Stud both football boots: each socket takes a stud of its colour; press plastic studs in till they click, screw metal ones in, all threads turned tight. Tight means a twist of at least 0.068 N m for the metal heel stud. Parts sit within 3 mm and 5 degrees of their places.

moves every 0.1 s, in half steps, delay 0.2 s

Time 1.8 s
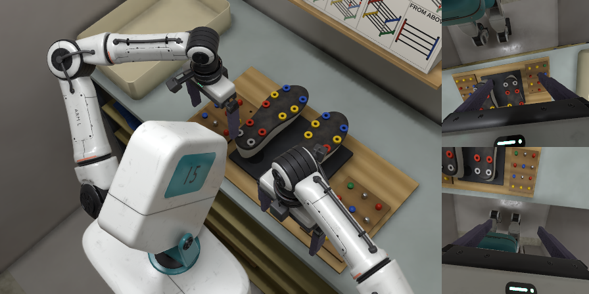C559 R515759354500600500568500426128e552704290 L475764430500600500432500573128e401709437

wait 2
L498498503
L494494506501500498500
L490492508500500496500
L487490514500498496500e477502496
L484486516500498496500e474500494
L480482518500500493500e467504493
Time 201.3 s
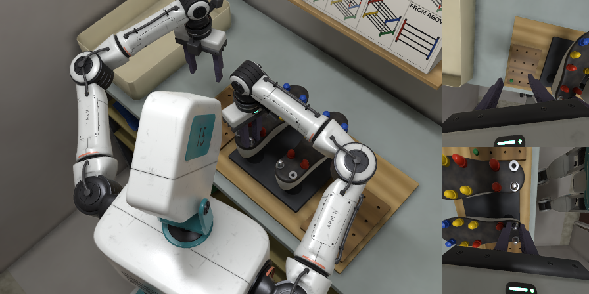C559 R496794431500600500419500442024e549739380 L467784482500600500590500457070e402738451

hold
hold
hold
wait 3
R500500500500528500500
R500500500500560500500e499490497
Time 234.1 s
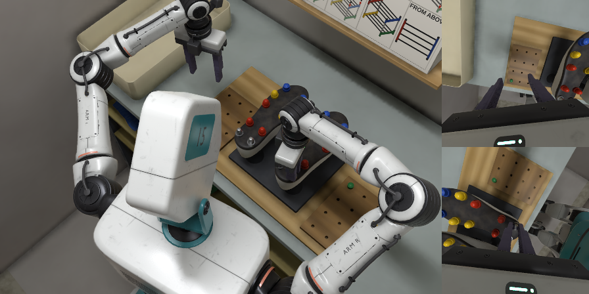C559 R522794405500600500448500415016e565709346 L466784482500600500590500457070e402738451

R500500500500494500500
R500500500500470500500
R500500500500442500500
R500500500500418500500e516522505
R500500500500400500500
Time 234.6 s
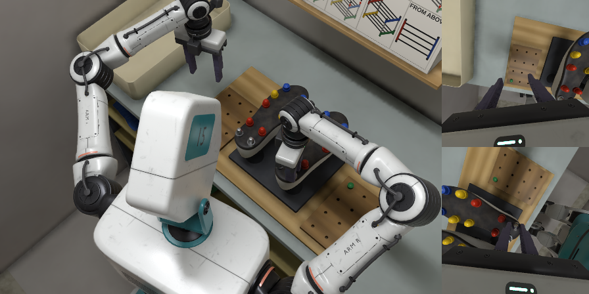C559 R522794405500600500467500406024e566711346 L467784482500600500590500457070e402738451

R500500500500392500500
R500500500500390500500e515526506
R500500500500390500500
R500500500500390500500
R502502501500390500500e512526507
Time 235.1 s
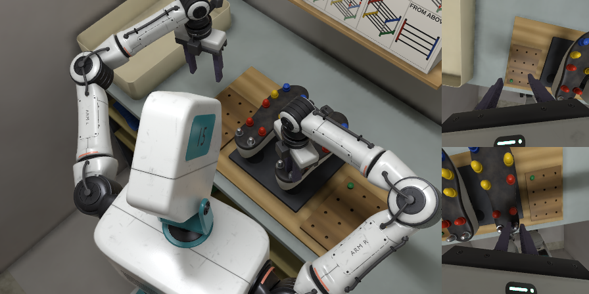C559 R522794405500600500561500421024e571718348 L467784482500600500590500457070e402738451

R500500500500390500500
R500500500500390500500
R500500500500390500500e508522507
R500500500500390500500
R500500500501390498500
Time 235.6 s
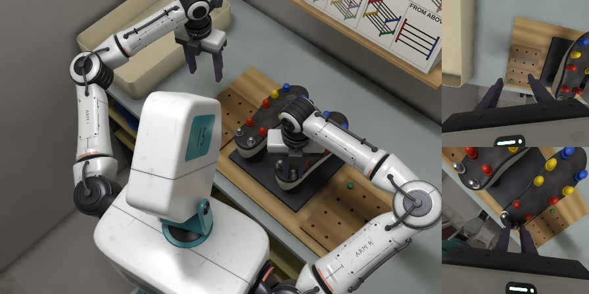C559 R522794405499600500599501512024e574725350 L467784482500600500590500457070e402738451

R500502500501390498500e505518507
R500500500500390500500
R500500500500390500500
R500500500500390500500e503518506
R500500500500390500500
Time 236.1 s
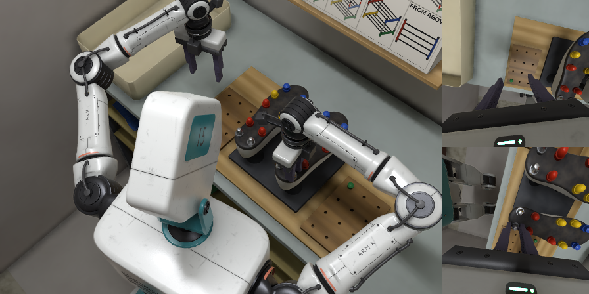C559 R522794405500600500541500591024e575732352 L467784482500600500590500457070e402738451

R500500500500390500500
R500502500500390500500
R500500500501390498500e501516505
R498500499501390498500
R498500499500390500500
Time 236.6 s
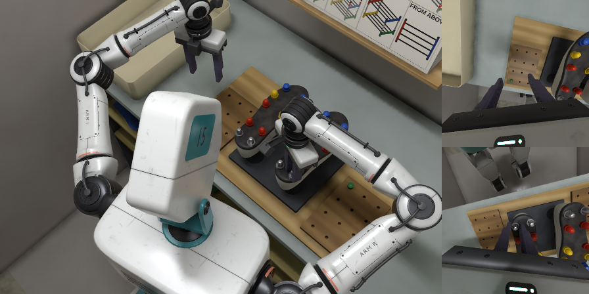C559 R522794405500600500443500582024e576737354 L467784482500600500590500457070e402738451

R500500500500390500500e501516505
R502500501500390500500
R500500500500390500500
R500502500500394500500e500512504
R500500500500408500500
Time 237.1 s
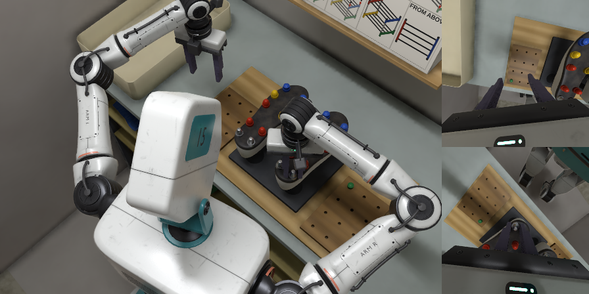C559 R522794405500600500400500493024e576742355 L467784482500600500590500457070e402738451

R500500500500428500500
R500500500500458500500
hold
hold
R500500500500500500476
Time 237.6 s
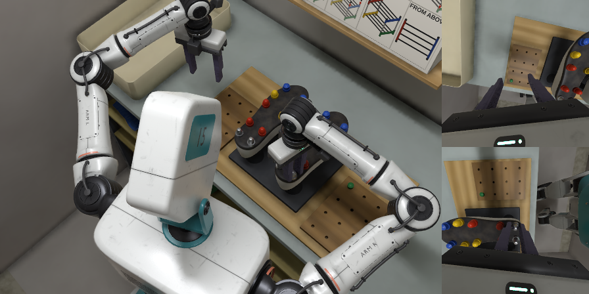C559 R522794405500600500418500442024e576744356 L467784482500600500590500457070e402738451

hold
hold
hold
hold
hold
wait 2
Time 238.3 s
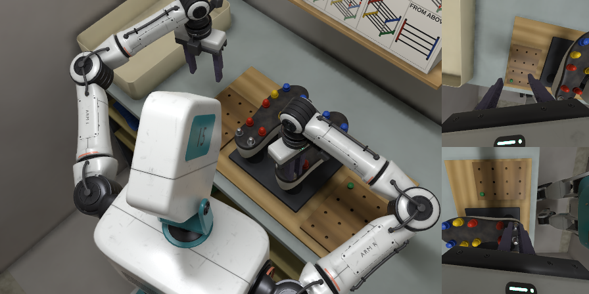C559 R522794405500600500418500442016e576744356 L467784482500600500590500457070e402738451

R500500500500530500500
R500500500500560500500
R500500500500584500500e501486494
R500500500500600500500
R500500500500608500500e500480493
R500500500500610500500
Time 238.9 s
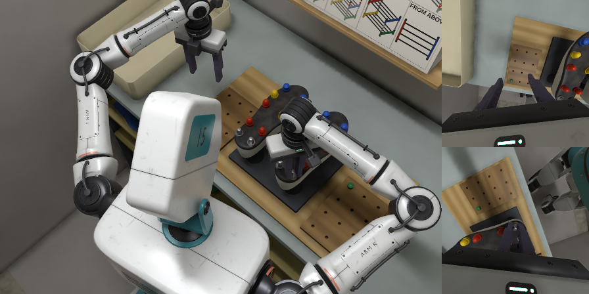C559 R522794405500600500400500497016e576742355 L466784482500600500590500457070e402738451

R500500500500610500500
R500500500500610500500e500480493
R500500500500610500500
R500500500500610500500
R500500500502610501500e498480492
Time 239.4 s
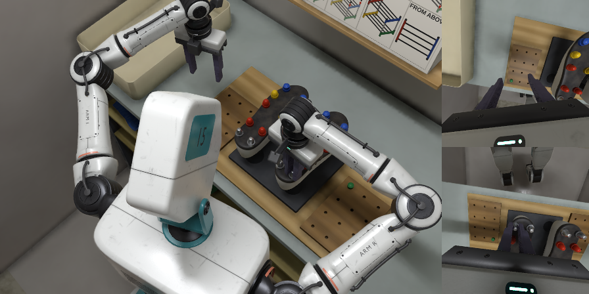C559 R522794405500600500446500584016e576737354 L467784482500600500590500457070e402738451

R500500500502610501500
R500500500500610500500
R500500500500610500500e495478493
R500500500500610500500
R500500500500610500500e495476493
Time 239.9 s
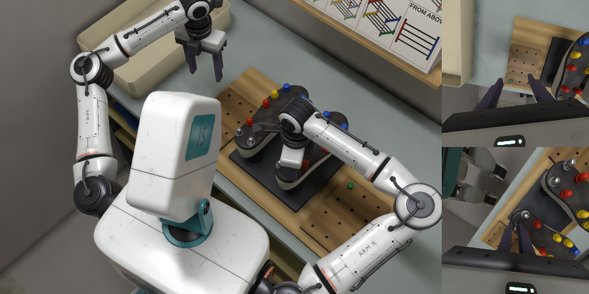C559 R522794405500600500545500589016e575731352 L467784482500600500590500457070e402738451

R500500500500610500500
R500500500500610500500e492476493
R500500500500610500500
R500500500500610500500e491474492
R500500500500610500500
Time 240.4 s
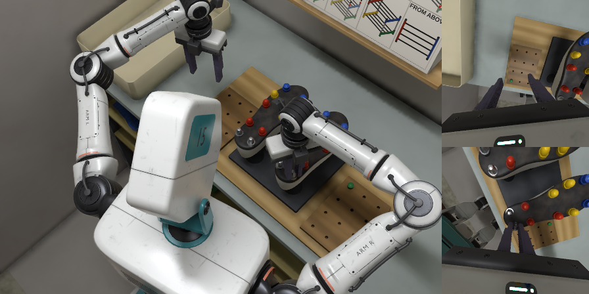C559 R522794405500600500600500507016e573725350 L466784482500600500590500457070e402738451

R500500500500610500500
R500500500500610500500e489472491
R500500500500610500500
R500500500500610500500
R500500500500610500500e484472491
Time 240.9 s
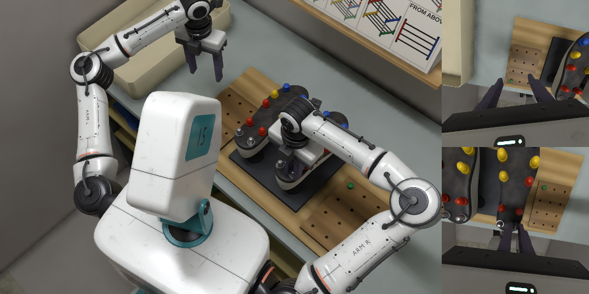C559 R522794405500600500557500418016e570718348 L467784482500600500590500457070e402738451

R500500500500610500500
R500500500500608500500e483470490
R500500500500592500500
R500500500500572500510
R500500500502542501508
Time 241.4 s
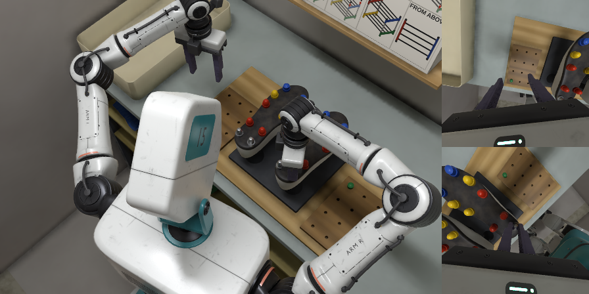C559 R522794405500600499464499407016e566711346 L467784482500600500590500457070e402738451

hold
hold
hold
hold
hold
hold
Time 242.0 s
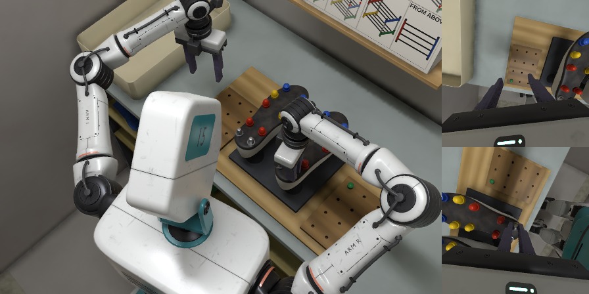C559 R522794405499600500447500415016e566710345 L467784482500600500590500457070e402738451

hold
hold
R500500500500496500500
R500500500500472500500
R500500500500444500500e506510506
R500500500501420498500
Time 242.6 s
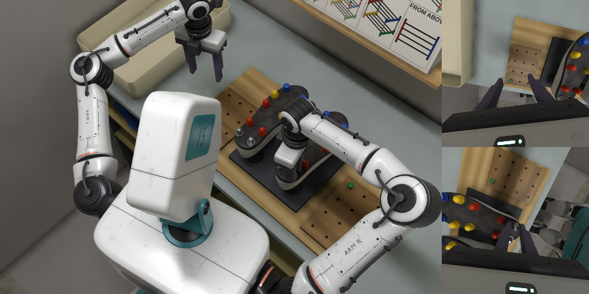C559 R522794405499600500451500413024e566711346 L467784482500600500590500457070e402738451

R500500500501404498500
R500502500498396499500
R499500502498394499500e513526510
R499500502500394500500
R500500500500394500500
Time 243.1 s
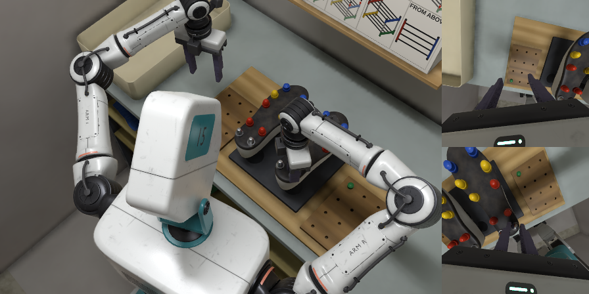C559 R522794405500600500531500405024e570717348 L467784482500600500590500457070e402738451

R501502498500394500500e510524506
R500500500500394500500
R500500500500394500500
R500500500500394500500e508522507
R500500500500394500500
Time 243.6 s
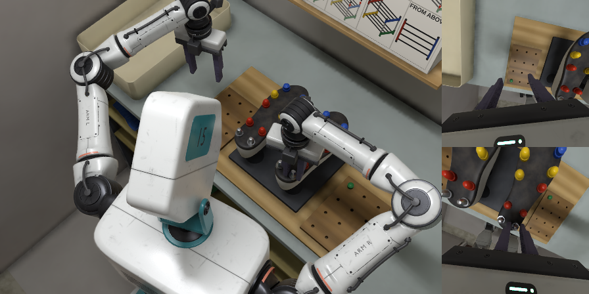C559 R522794405500600500597500474024e573725350 L466784482500600500590500457070e402738451

R500500500500394500500
R500500500500394500500e505520507
R500500500501392498500
R500500500501392498500
R500502500500394500500e503518506
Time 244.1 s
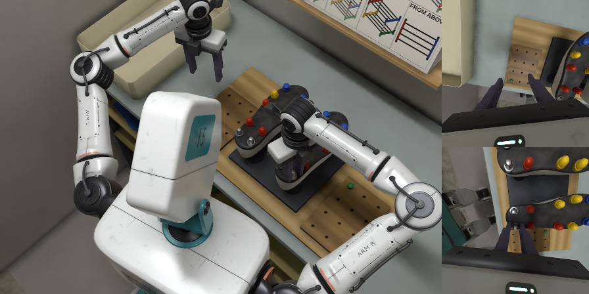C559 R522794405500600500574500567024e575730351 L467784482500600500590500457070e402738451

R500500500500394500500
R500500500500396500500
R500500500500410500500
R500500500501430498500e500506504
R500500500501460498500
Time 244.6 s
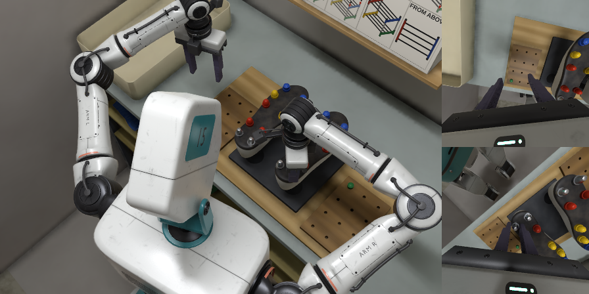C559 R522794405499600500485500599024e576736353 L467784482500600500590500457070e402738451

hold
hold
R500500500500502500476
hold
hold
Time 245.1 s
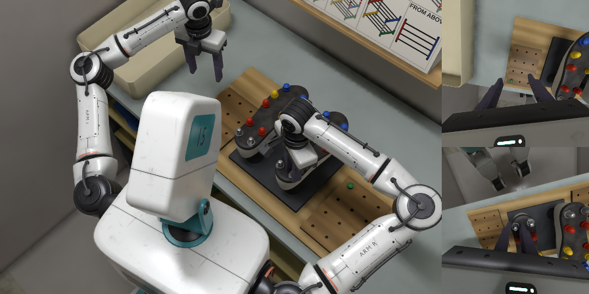C559 R522794405500600500462500592024e576736353 L467784482500600500590500457070e402738451

hold
hold
hold
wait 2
R500500500500526500500
R500500500500556500500
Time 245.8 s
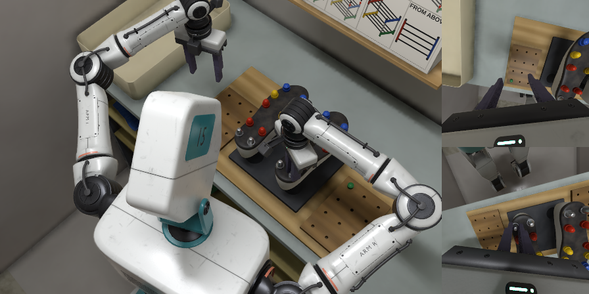C559 R522794405500600500462500593016e576736353 L467784482500600500590500457070e402738451

R500500500499580502500
R500500500499596502500e497480494
R500500500500604500500
R500500500500604500500
R500500500500604500500e494478494
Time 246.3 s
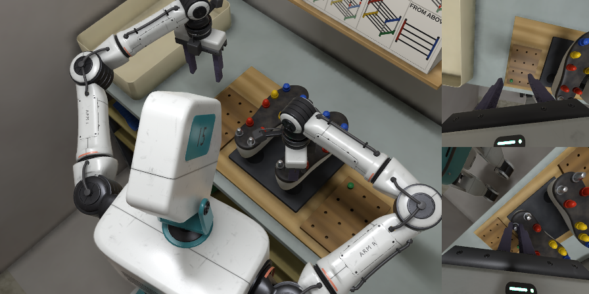C559 R522794405500600500526500596016e576732352 L467784482500600500590500457070e402738451

R500500500500606500500
R500500500500606500500
R500500500500604500500e492476493
R500500500500604500500
R500500500500606500500
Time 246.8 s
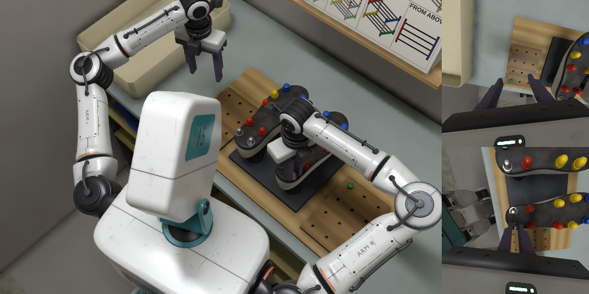C559 R522794405500600500595500532016e574727350 L467784482500600500590500457070e402738451

R500500500500606500500e490474494
R500498500500606500500
R500498500500608500500
R500498500500606500500e486472492
R500496500500606500500
